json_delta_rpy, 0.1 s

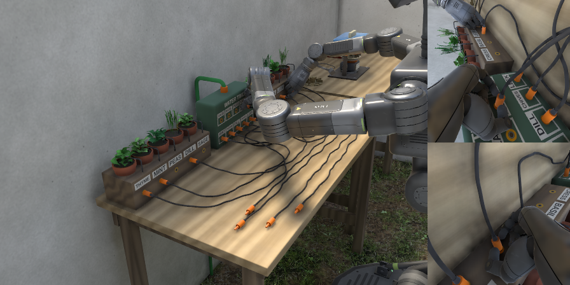R 657 -448 836, 67 -27 -69, -7 90 -42, 10, tips 21 28 107, 18 62 107, 7 45 63, -11 43 56, -22 42 51. L 657 -54 906, 67 2 -74, 6 99 9, 10, tips 20 -29 106, 18 -63 108, 6 -45 62, -11 -43 56, -22 -42 51. Base. Camera -141 1270 1524, 53 -73 -44, -83 -56 -6

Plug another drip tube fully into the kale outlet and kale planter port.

{"right": {"position": {"x": -2.9, "y": 0.2, "z": -0.2}, "rotation": {"roll": -0.1, "pitch": -0.2, "yaw": -0.2}, "grip": 0.11, "index": {"index_x": 0.0, "index_y": 1.3, "index_z": 0.0}}, "left": {"position": {"x": -2.8, "y": -0.1, "z": -0.6}, "rotation": {"roll": 0.0, "pitch": -0.2, "yaw": 0.4}}}
